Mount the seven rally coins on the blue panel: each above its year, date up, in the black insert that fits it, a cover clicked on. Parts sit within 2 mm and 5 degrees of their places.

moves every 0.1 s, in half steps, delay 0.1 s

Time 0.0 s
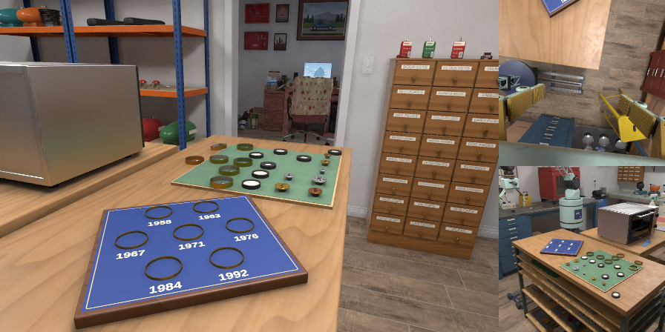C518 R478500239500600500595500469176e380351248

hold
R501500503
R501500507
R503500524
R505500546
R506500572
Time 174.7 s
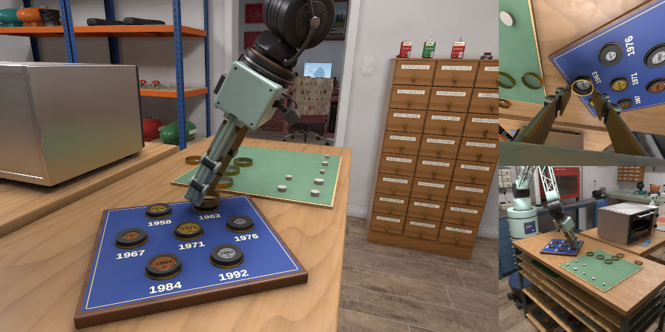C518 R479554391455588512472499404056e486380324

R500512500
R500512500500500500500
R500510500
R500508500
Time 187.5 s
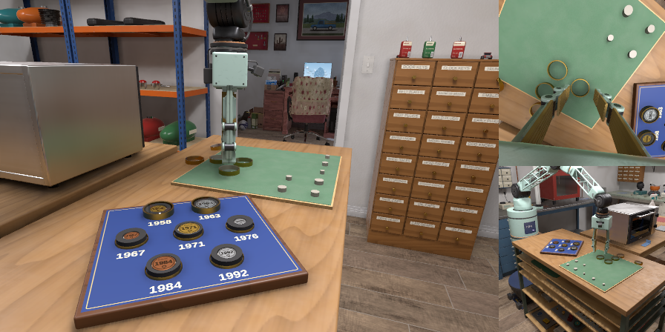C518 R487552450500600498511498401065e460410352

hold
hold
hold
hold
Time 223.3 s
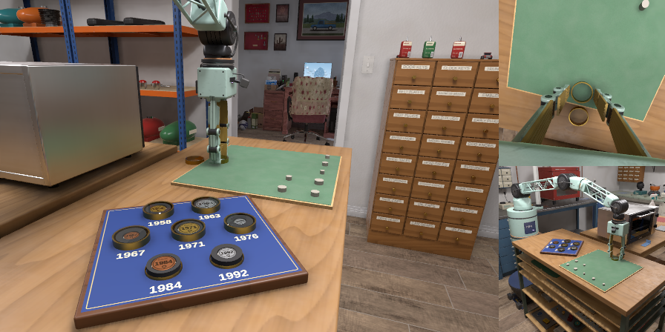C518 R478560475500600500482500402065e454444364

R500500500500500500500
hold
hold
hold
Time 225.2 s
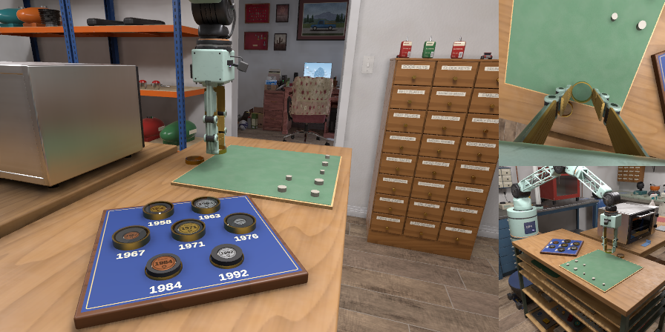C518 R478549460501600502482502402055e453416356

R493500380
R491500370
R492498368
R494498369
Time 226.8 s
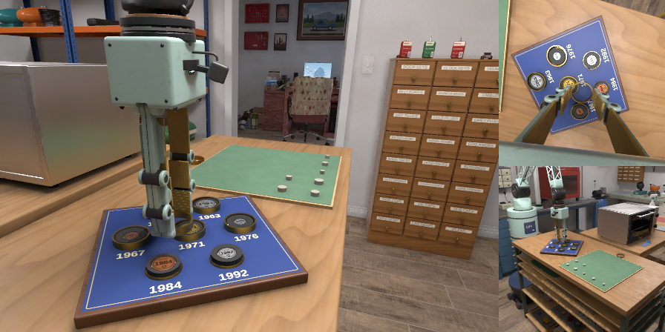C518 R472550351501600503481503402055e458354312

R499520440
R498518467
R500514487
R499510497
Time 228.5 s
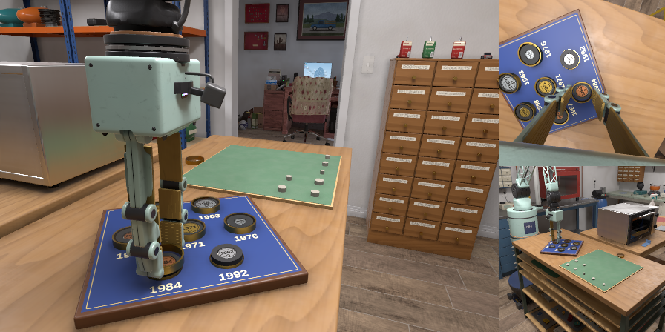C518 R472556343499600499481499402055e461357315

R500510500
R500510500
R500510500
R500510500
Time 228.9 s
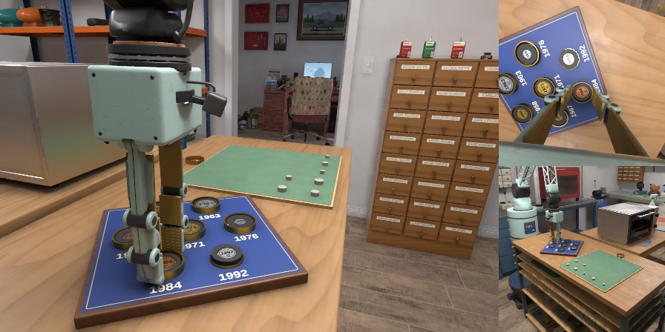C518 R472557342499600499481499402055e462359316

R500514500
R500516500
hold
hold
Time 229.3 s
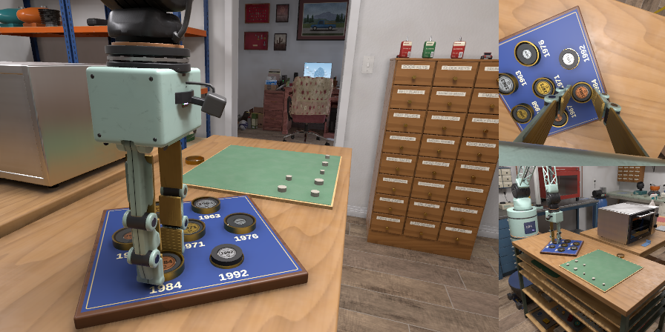C518 R472558342499600500481499402055e462359316

R500508500
R500502500497500501510
R500500500
hold
R502498501500500500500
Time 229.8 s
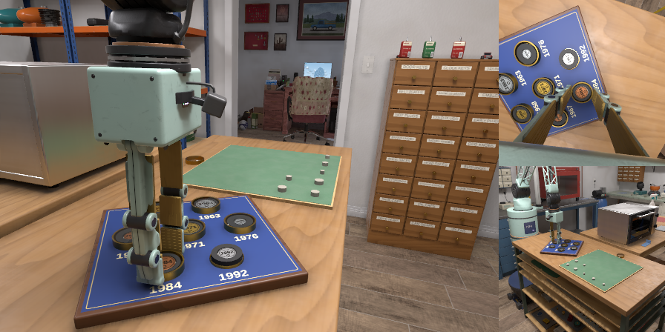C518 R472558342499600499481499402062e462359316

hold
hold
hold
R499492502
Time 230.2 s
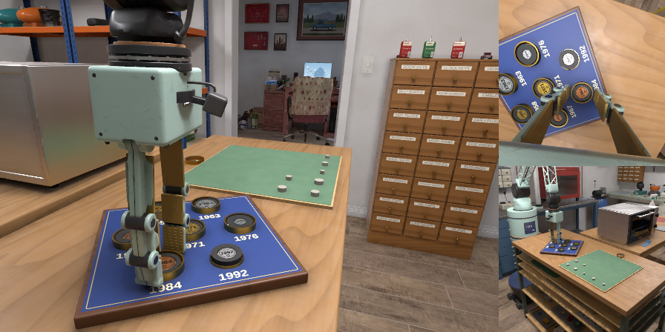C518 R472558342499600499481499402065e462359316

R499482502
R498468508
R498464520
R495466547
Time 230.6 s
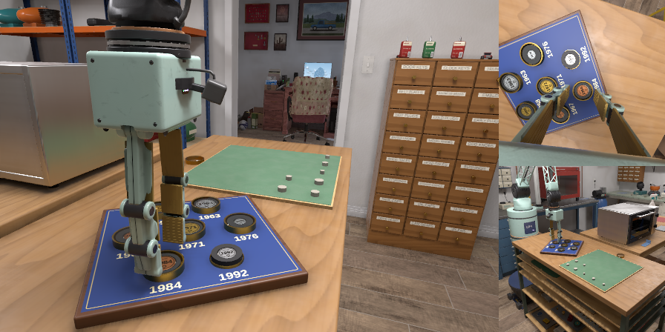C518 R471552344499600499481499402065e460355312

R494476574
R492488603
R489496620
R489500633
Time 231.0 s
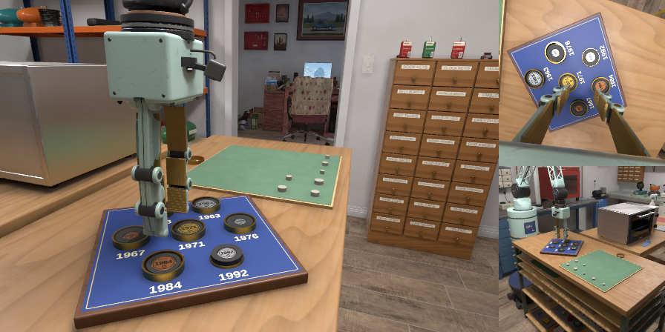C518 R470548360499600498481498402065e456355314

R486502634
R488502635
R487502636
R490502636
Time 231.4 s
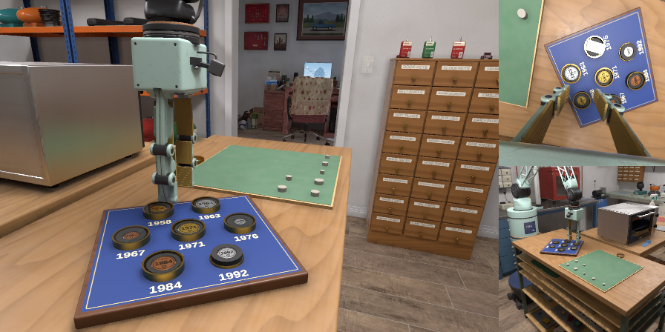C518 R467548391499600497481496402065e451368328

R489502637507500499500
R487504636
R487502636
R487504636505498498500
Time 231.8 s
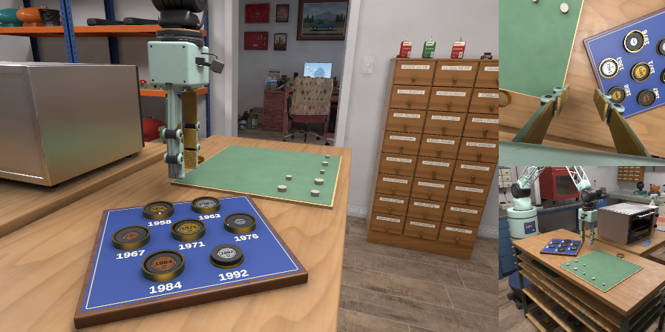C518 R465548419499600497481497402065e448381339

R490504636
R489504637
R489504637
R489508628
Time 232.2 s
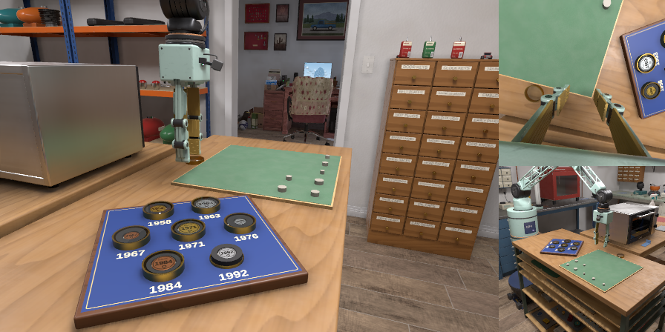C518 R463548443500600496482496402065e446395348

R491510621
R491516609
R492520598
R493522580
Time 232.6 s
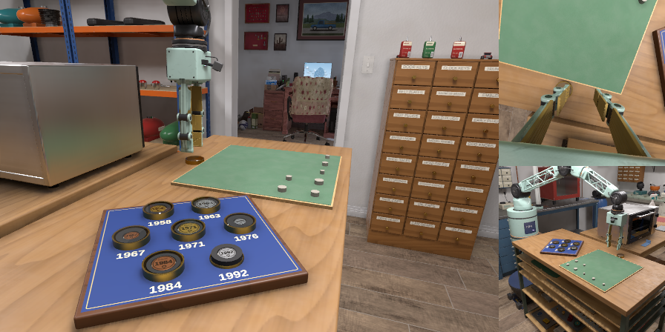C518 R460550467500600496482496402065e444420360

R496522562507500499500
R499522540507500499500
R500518521
R502512508
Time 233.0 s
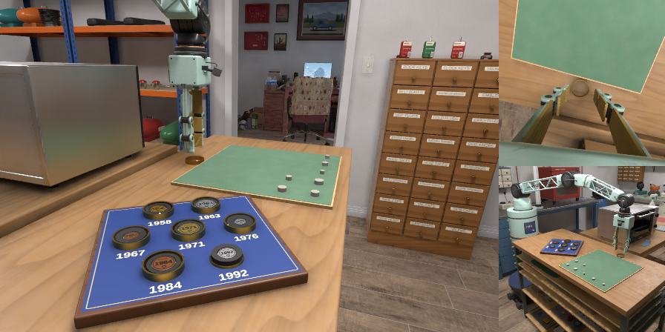C518 R459553478500600498482498402065e443441365

R501504503
hold
hold
hold
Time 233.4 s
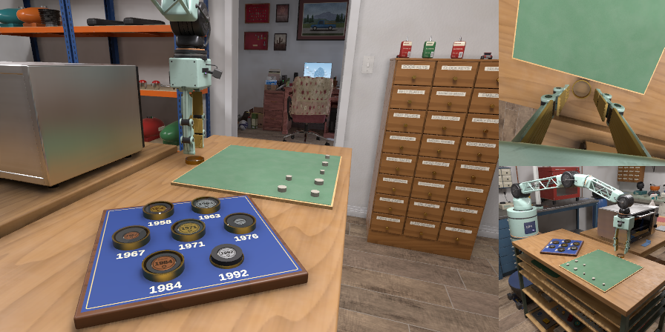C518 R459554478500600500482500402065e443440365

hold
R502510501
R502520501
R500530500
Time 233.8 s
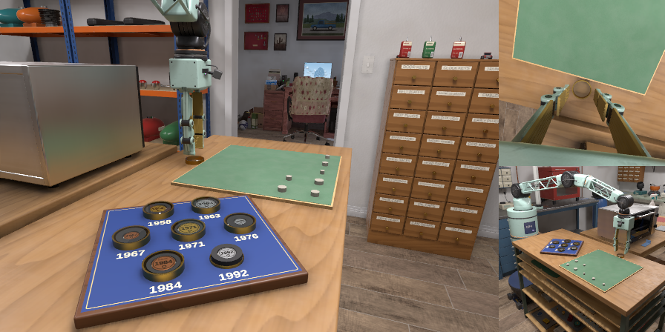C518 R460555478500600500482500402065e443441365

R499530502
R499524502
R500518500
R500510500
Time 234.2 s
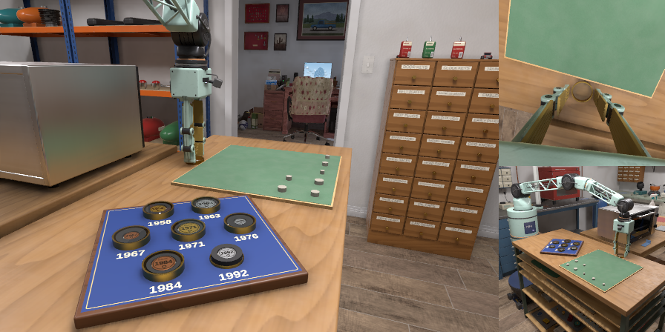C518 R459561478500600500482499402065e443445366

R500506500
hold
R500500500500500500483
hold
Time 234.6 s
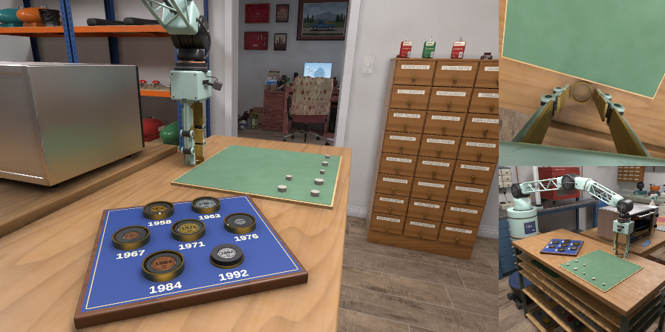C518 R459562478500600500482500402063e443445366

hold
hold
hold
hold
R500488500500500500490
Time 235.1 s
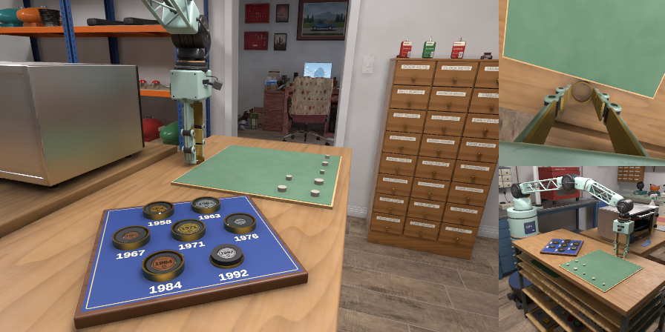C518 R459562478500600500482500402055e443445366

R501472498
R503452490
R506444481
R511446456
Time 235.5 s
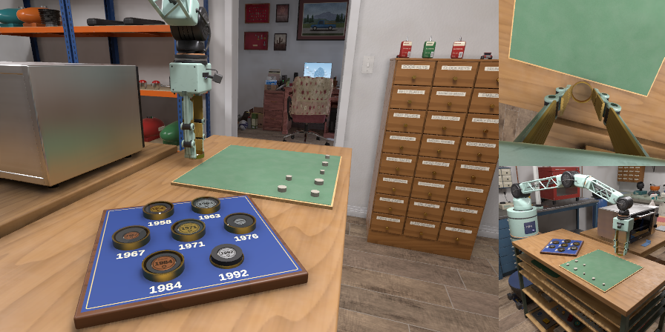C518 R460556477500600500482500402055e443440365

R517460432
R522476410
R525490400
R528498390
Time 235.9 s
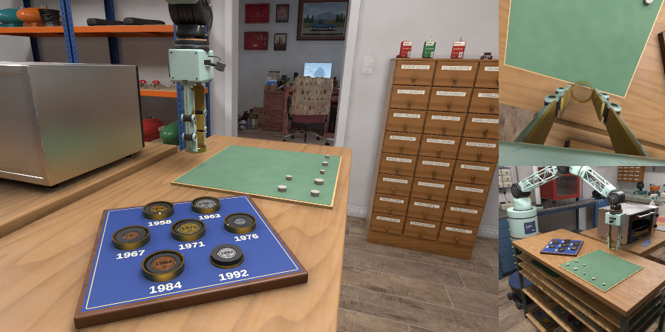C518 R464549460500600502482502402055e446410355

R531500380
R533498372
R533498370
R533498372
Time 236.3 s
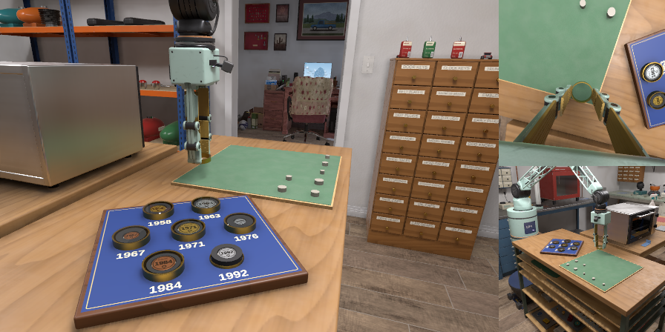C518 R470549438500600503482503402055e449394347

R533500372493498501500
R533500372
R534500371
R534500371
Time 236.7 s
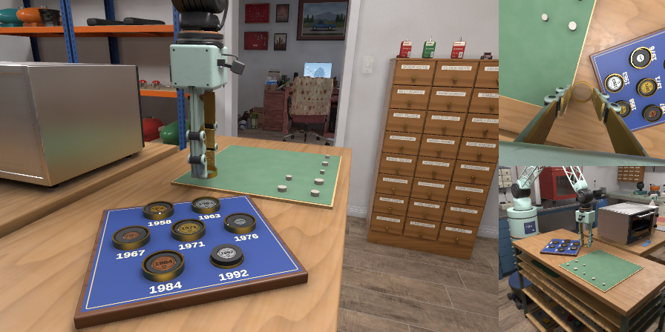C518 R478549408500600502483502402055e456375332

R534500371
R533500372
R533500372
R535504373
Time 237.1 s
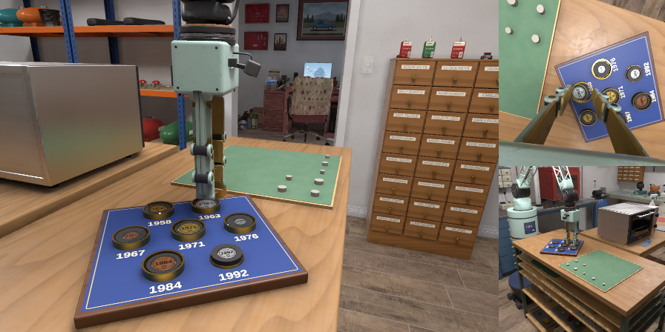C518 R484548385500600502483502401055e461366324

R534506375496498500500
R532512383
R528514395
R521518420
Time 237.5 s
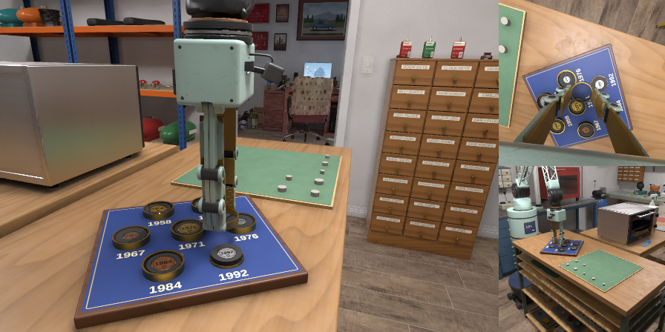C518 R491550357500600503484503401055e470358311

R514518446
R508516473
R505514491
R503508499
